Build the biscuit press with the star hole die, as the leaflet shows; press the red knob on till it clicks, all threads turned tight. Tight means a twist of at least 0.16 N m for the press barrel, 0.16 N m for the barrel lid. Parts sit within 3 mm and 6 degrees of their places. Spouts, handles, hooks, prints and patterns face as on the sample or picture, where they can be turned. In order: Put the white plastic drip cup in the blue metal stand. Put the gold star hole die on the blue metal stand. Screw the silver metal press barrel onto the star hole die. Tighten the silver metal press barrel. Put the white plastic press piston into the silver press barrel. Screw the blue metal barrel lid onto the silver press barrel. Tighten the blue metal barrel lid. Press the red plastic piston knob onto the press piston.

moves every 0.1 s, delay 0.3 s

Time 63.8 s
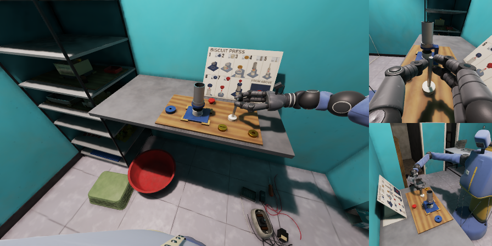C543 R565587383407522529530500595009t500484677i515516678m485515679e688555252

Rt500521490i500485494m500482493
Rt500524488i500482493m500480492
R498498499t500524487m500480491
R498492499e500495499
R498484500t500523488i500483492m500481491
R494473501
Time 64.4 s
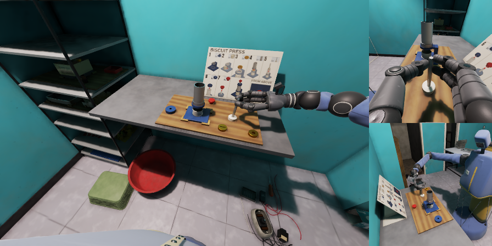C543 R565587383407522530531500595005t500486676i515514677m485514678e688556252

R488466501t500522489i500484493m500482492
R482459502
R478457503501501499500e497509512
R476457504e494530518
R476459504e490543524
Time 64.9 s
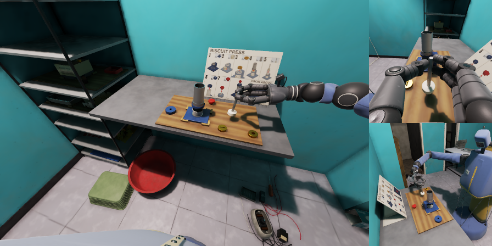C543 R561574384407522530531500595005t500486676i515514677m485514677e687552254

R476458504e485545533
R471457505e478546542
R466458506e470547551
R462463506e463545556
R459469507500501500500e458540556
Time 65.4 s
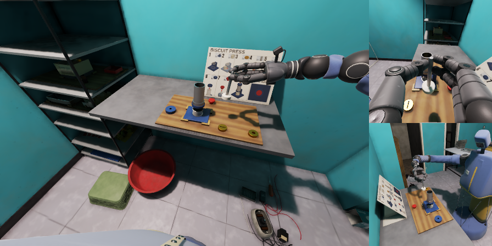C543 R548552386408523531531500595005t500486676i515514677m485514677e680570269

R456477507e454535555
R454485507e454529550
R458492506e459524540
R469496504e472516525
R482498502e485510512
